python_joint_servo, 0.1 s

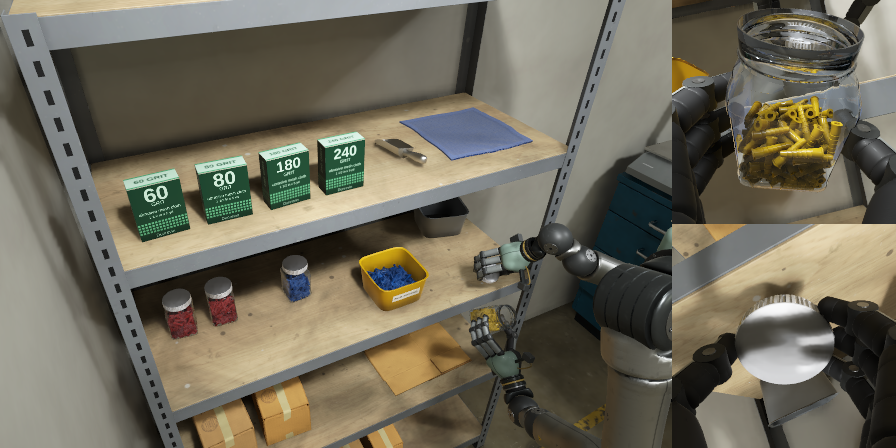R joints 22 7 -53 111 21 -88 -38, 538 59 69, 57 19 -80, 20 92 35, 62, tips 0 -40 145, 23 31 146, 0 40 147, -23 33 147. L joints -21 0 -13 75 -1 65 65, 443 114 -20, 86 -15 49, 0 -96 -28, 62, tips 0 44 145, 23 -36 147, 0 -36 147, -23 -36 147. Torso joints 837. Camera -202 879 957, 74 -35 -58, -43 -90 0
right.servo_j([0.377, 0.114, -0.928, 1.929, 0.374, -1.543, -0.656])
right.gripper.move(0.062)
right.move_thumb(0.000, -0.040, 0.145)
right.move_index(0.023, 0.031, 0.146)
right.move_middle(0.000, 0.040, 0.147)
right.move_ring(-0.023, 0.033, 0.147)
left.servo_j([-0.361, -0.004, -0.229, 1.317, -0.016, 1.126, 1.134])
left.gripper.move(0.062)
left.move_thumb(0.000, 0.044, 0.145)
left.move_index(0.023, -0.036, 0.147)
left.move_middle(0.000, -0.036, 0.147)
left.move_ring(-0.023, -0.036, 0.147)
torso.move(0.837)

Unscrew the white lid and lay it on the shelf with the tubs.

right.servo_j([0.451, 0.087, -0.971, 1.858, 0.571, -1.652, -0.422])
right.gripper.move(0.047)
right.move_thumb(0.000, -0.016, 0.139)
right.move_index(0.023, 0.020, 0.144)
right.move_middle(0.000, 0.026, 0.145)
right.move_ring(-0.023, 0.019, 0.144)
left.servo_j([-0.359, -0.004, -0.229, 1.314, -0.016, 1.128, 1.134])
left.gripper.move(0.047)
left.move_thumb(0.000, 0.019, 0.141)
left.move_index(0.023, -0.022, 0.145)
left.move_middle(0.000, -0.022, 0.145)
left.move_ring(-0.023, -0.022, 0.145)
